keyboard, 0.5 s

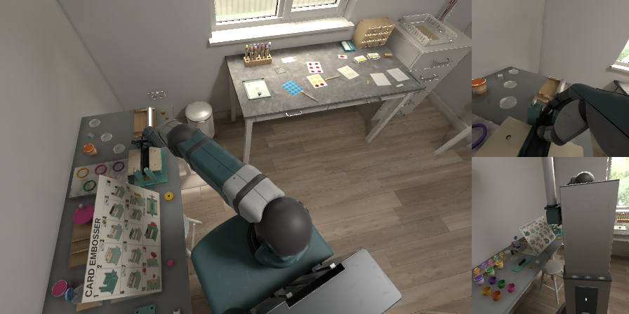R -461 905 643, -51 85 -8, -17 -1 99, 25, tips 15 27 124, 24 66 125, 6 67 125. Base. Head -28 58. Camera 1865, 0 85 53, 100 0 0

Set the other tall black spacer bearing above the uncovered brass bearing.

> r14 z8 thumb 0 -1 0 index 0 1 0 middle 0 1 0
